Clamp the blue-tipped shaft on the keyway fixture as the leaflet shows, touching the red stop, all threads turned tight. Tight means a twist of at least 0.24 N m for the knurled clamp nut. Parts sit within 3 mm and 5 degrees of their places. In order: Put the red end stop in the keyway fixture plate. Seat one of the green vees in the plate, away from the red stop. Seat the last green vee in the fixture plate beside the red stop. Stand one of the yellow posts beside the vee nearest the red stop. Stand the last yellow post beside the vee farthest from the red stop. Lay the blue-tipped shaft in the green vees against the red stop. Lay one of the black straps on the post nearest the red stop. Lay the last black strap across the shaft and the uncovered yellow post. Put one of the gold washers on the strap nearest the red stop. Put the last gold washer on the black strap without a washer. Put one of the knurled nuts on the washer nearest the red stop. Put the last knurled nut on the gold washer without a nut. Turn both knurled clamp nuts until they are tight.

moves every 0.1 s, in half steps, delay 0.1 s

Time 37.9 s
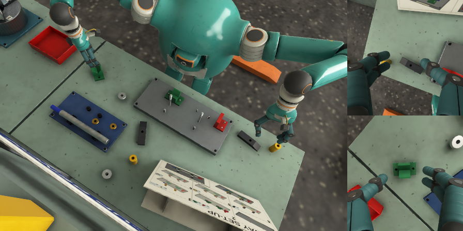C564 R435697407519598507534500406065t500458645i512540647m488540647e419635478 L608681317504593463404514526057t500538645i512464646m488464646e669638377

R500540500 L500500500
R500552500500500498500
R500548500504498493500
R498536500504500493500
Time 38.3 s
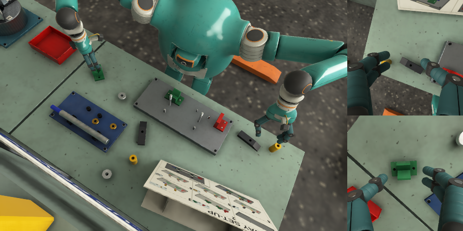C564 R435706408517598505534499406065t500458645i512540647m488540647e418635477 L608681317504593463404514526057t500538645i512464646m488464646e669638377

R498518500503500497500
R500506500
R500500500500500500500
hold
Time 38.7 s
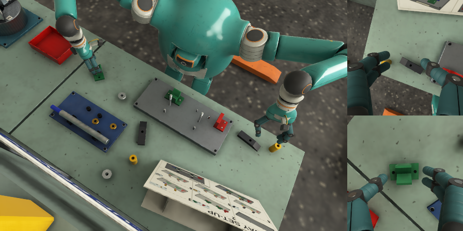C564 R435710407519598507534500406065t500458645i512540647m488540647e417636476 L608681317504593463404514526057t500538645i512464646m488464646e669638377

R500504500t500504500i500496500m500496500
R501522502t500505500i500495500m500495500
R500542506t500505500i500495500m500495500
R501550504500502498500t500505500i500495500m500495500
R500544502t500505500i500495500m500495500
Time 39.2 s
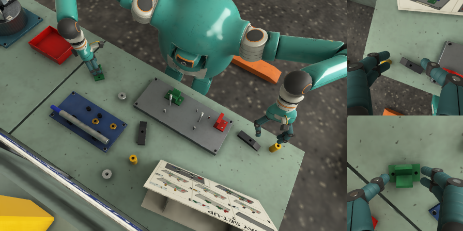C564 R435716408519598507534500406055t500463646i512535647m488535647e417637475 L608681317504593463404514526057t500538645i512464646m488464646e669638377

R500524500t500505500i500495500m500495500
R500508500t500505500i500495500m500495500
Rt500505500i500495500m500495500
Rt500505500i500495500m500495500
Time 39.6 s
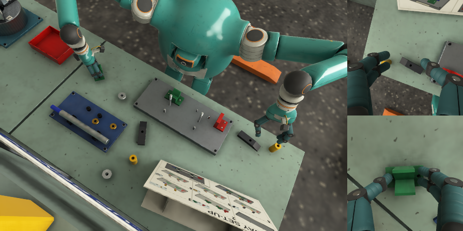C564 R435720408520598507534500406044t500469646i512530647m488530647e416637474 L608681317504593463404514526057t500538645i512464646m488464646e669638377

Rt500505500i500494500m500494500
Rt500505500i500494500m500494500
Rt500505500i500494500m500494500
Rt500501500i500499500m500499500
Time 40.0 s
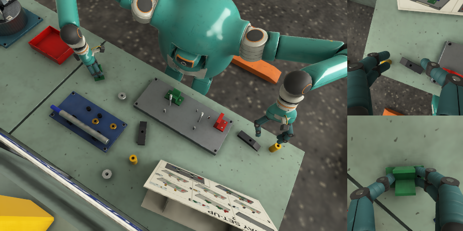C564 R435720408520598507534500406034t500474646i512524647m488524647e416637474 L608681317504593463404514526057t500538645i512464646m488464646e669638377

Rt500513496i500490497m500490497
Rt500526489i500480493m500480493
Rt500535482i500473488m500473488
hold
Rt500534483i500473489m500472489
Rm500473489
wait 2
R500498498
R499496498
hold
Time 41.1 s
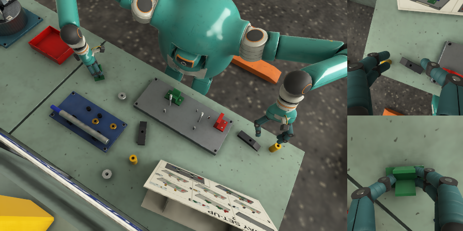C564 R435720408520598507533500406030t500476645i512522646m488523646e416637474 L608681317504593463404514526057t500538645i512464646m488464646e669638377

hold
hold
R502466500498496501500
R504434499498490501500e507498520
R512402495493478502500e509496523
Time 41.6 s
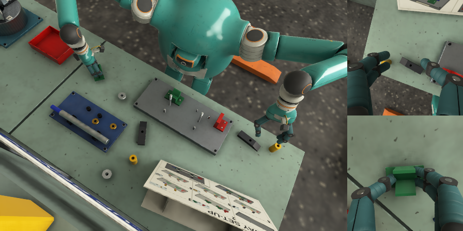C564 R435716408520598507535499406030t500476645i512522646m488523646e417637476 L608681317504593463404514526057t500538645i512464646m488464646e669637377

R521384491488464505500
R536382487485454511500
R549392480481450516500
R555408477480448520500
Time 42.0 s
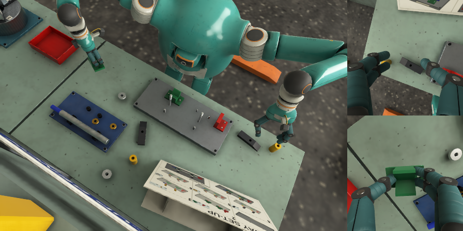C564 R441693406513599502560494420030t500476645i512522646m488523647e418636477 L608681317504593463404514526057t500538645i512464646m488464646e669637377

R560418476480448522500
R562430475478450523500
R562440475478450523500
R562448475478450523500
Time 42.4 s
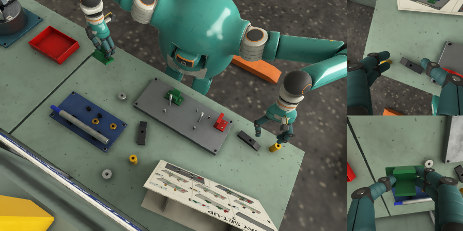C564 R453677400498599488586496449030t500476645i512522646m488523647e414636466 L608681317504593463404514526057t500538645i512464646m488464646e669637377

R563452473479450524500
R565454471480448522500
R570456470485446517500e502482405
R572460469493444513500e510476405
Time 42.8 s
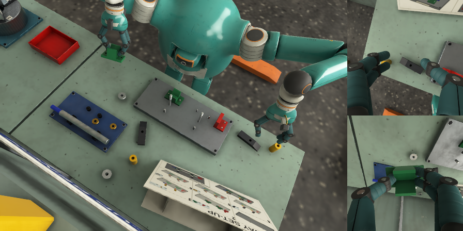C564 R467667394489595470599507485030t500476645i512522646m488523647e413634447 L608681317504593463404514526057t500538645i512464646m488464646e669637377

R573462467498442508500e518478406
R573466467500442506500e524486401
R574470468500442506500e529488402
R575474466500442508500e534488408
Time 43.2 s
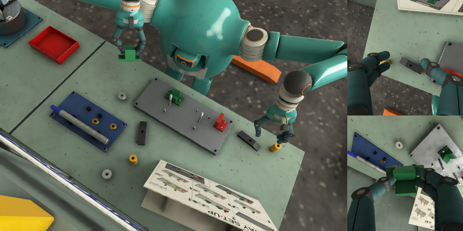C564 R483660387497594466595513528030t500476645i512522646m488523647e418630425 L608681317504593463404514526057t500538645i512464646m488464646e669637377

R575478466499440510500e541488413
R575482466499440510500e546490419
R575486466498442510500
R577490466496442509500
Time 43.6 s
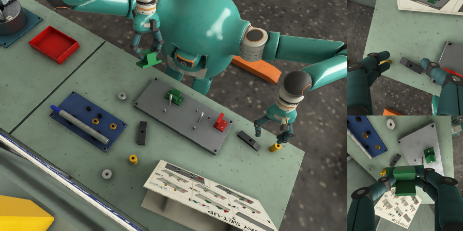C564 R499656380505594467573520566030t500476645i512522646m488523647e428628407 L608681317504593464404514526057t500538645i512464646m488464646e669638377

R577494466496442509500e551494439
R579500467495440511500e552486451
R579504467493442511500e554492452
R577512466493442513500e555506446
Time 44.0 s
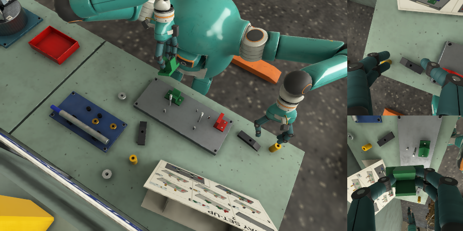C564 R516656373511594468536526589030t500476645i512522646m488523647e440627394 L608681317504593464404514526057t500538645i512464646m488464646e669638377

R577516464494442515500e564512442
R575524466499446518500e570514444
R575532466505448522500e584514445
R573538467508446527500e587512452
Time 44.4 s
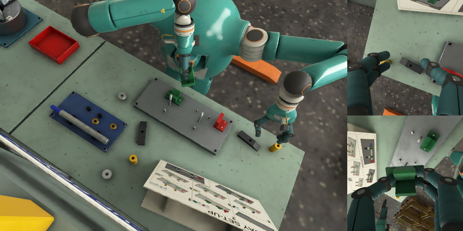C564 R533661365512595472494529595030t500476645i512522646m488523647e457629382 L608681317504593463404514526057t500538645i512464646m488464646e669637377

R570548470507448529500e587516458
R565558473505448528500e586520464
R560572474508448527500e578504479
R554586477508446527500e569510483
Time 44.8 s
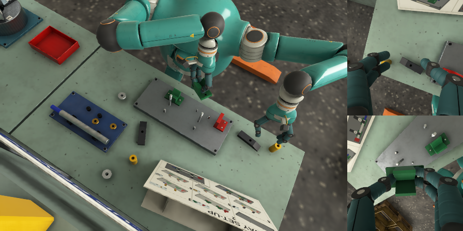C564 R547673359501598480453518586030t500476645i512522646m488523647e475632375 L608681317504593463404514525057t500538645i512464646m488464646e669637377

R544598480506448524500e566534478
R535606486503450519500e553552479
R525608492502456517500e540558481
R513584497501466511500e519544489
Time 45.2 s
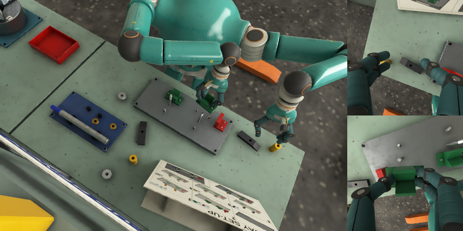C564 R556696355490598482422504563030t500476645i512522646m488523647e487642370 L608681317504593464404514526057t500538645i512464646m488464646e669637377

R504560499503478505500e506530493
R500528500501490502500
hold
hold
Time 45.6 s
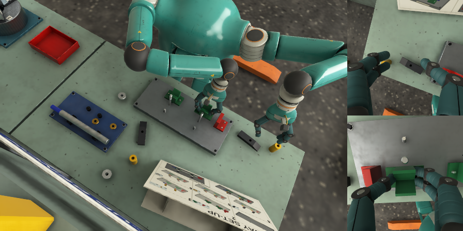C564 R557707355489598482414499551030t500476645i512522646m488523647e489646369 L608681317504593464404514526057t500538645i512464646m488464646e669637377

hold
R500496500
R498500501
R497504503502502499500
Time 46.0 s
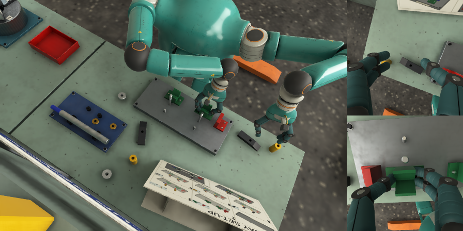C564 R557707355489598482414500552030t500476645i512522646m488523647e488646369 L608681317504593463404514526057t500538645i512464646m488464646e669637377

R497506503
R500508502502500500500
R500508502
R500506502
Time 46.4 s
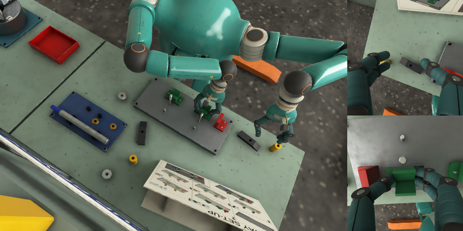C564 R556710355489598483415499552030t500476645i512522646m488523647e488648369 L608681317504593463404514526057t500538645i512464646m488464646e669637377

R500506500
R500508500
R500508502
R500506502
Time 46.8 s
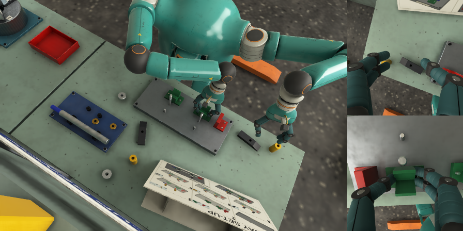C564 R556712355489598483415499552030t500476645i512522646m488523647e488649369 L608681317504593463404514526057t500538645i512464646m488464646e669637377

R502506500
R502506500
R500506500
R500506500
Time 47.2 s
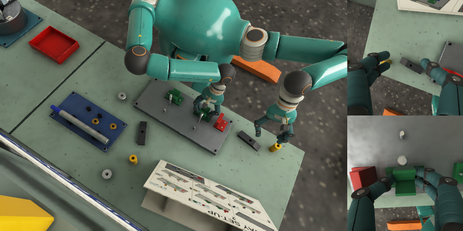C564 R556714355489598483415499552030t500476645i512522646m488523647e488650369 L608681317504593463404514526057t500538645i512464646m488464646e669637377

hold
R500500502t500533484m500472488
hold
hold
R500496500
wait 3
R500500500t500522491i500481493m500481493 L529510501501490502500
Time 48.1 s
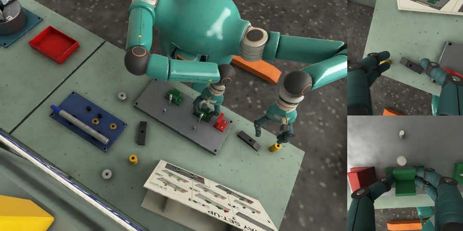C564 R556714355489598483415499552030t500476645i512522646m488523647e488651369 L608681317504593464404514526057t500538645i512464646m488464646e669637377

Rt500505499i500495499m500495499 L557526502503480505500
Rt500499500i500501500m500501500 L580550504499464506500
R500496500t500498500i500502500m500502500 L588572504499452506500
R500474500t500497500i500503500m500503500 L581580505510452511500
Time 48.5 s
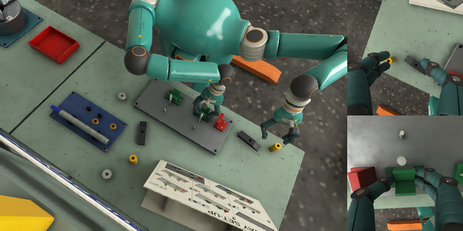C564 R556714355489598483415499552033t500474645i512524647m488524647e488651369 L621689318508593465401511506057t500538645i512464646m488464646e672636390

R498444501500502500500t500496500i500506500m500506500 L568578501520458520500e506500524
R485416502497516497500t500491500i500510500m500510500 L546568499518470517500e503504505
R469400507494532492500t500493500i500508500m500508500 L527554501514482510500e500504494
R445402515491544487500 L510532502507492504500
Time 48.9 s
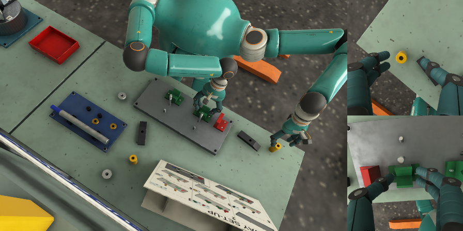C564 R554701355489598483419501559047t500468645i512531647m488531647e484642371 L634705319505597478402501480057t500538645i512464646m488464646e673636392

R427416520490548483500
R418434522488550476500e397468531 L498500500500500500500
R418450520487550472500e392476540
R418462520487548470500 L500500500
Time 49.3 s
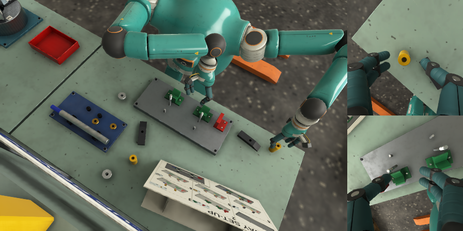C564 R539684359497597477446518582052t500465645i512534647m488534647e463634377 L635707319504598480402500478057t500538645i512464646m488464646e673636391

R420468521490548468500
R422472521492548469500
R423478519493548471500
R423480519497552479500
